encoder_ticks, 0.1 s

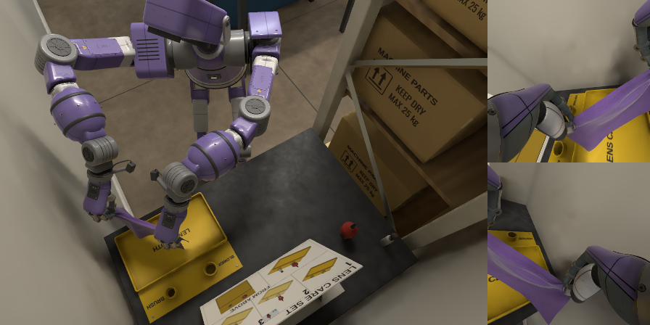R joints -7 134 30 100 83 -52 75, 596 -317 169, 1 0 -100, 91 -42 0, 0, tips 16 43 122, 20 56 124, 4 56 124, -12 53 122. L joints 128 -7 -84 43 73 -65 29, 677 -132 169, 0 0 -100, -91 42 0, 0, tips 17 -42 122, 21 -57 125, 4 -57 125, -12 -53 122. Torso joints 348. Base. Camera 924 71 1110, -45 2 -90, 6 100 -1
1964,3577,2394,3187,2988,1453,2900,0,16,43,122,20,56,124,4,56,124,-12,53,122,3499,1970,1096,2541,2876,1312,2373,0,17,-42,122,21,-57,125,4,-57,125,-12,-53,122,348,0,0,2048

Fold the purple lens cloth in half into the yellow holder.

1963,3578,2395,3185,2986,1455,2898,0,16,49,120,21,50,122,4,55,123,-12,54,122,3500,1969,1096,2540,2876,1311,2375,0,16,-47,121,21,-51,123,4,-55,123,-12,-53,122,348,0,0,2048
